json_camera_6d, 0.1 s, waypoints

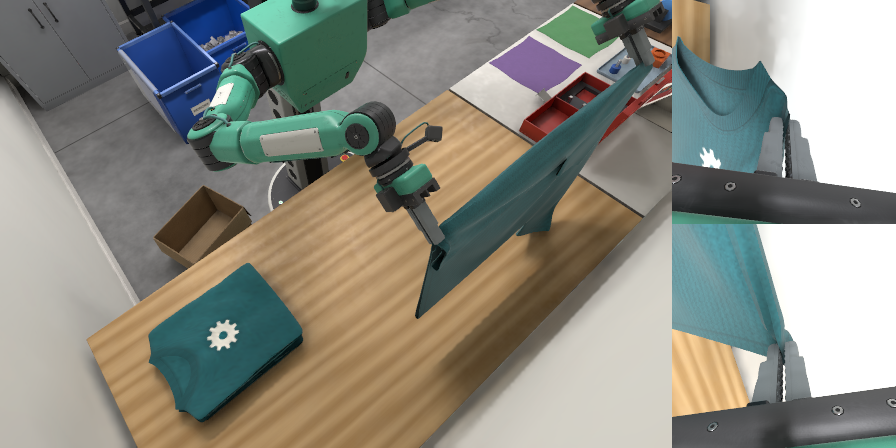R 164 19 668, 54 82 17, 33 -2 -94, 4. L 653 -347 845, 54 82 18, 33 -1 -94, 4. Base. Camera 1900, -7 -51 -86
{"right": {"position": [0.164, 0.019, 0.668], "rotation": [0.770, -0.571, 0.285, 0.334, -0.021, -0.942], "gripper": 0.004}, "left": {"position": [0.653, -0.347, 0.845], "rotation": [0.773, -0.570, 0.279, 0.331, -0.012, -0.943], "gripper": 0.004}, "base": [0.000, 0.000, 0.000]}

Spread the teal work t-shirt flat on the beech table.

{"right": {"position": [0.152, 0.015, 0.693], "rotation": [0.770, -0.570, 0.288, 0.319, -0.047, -0.947], "gripper": 0.003}, "left": {"position": [0.641, -0.352, 0.869], "rotation": [0.773, -0.570, 0.278, 0.317, -0.033, -0.948], "gripper": 0.002}, "base": [0.000, 0.000, -0.001]}
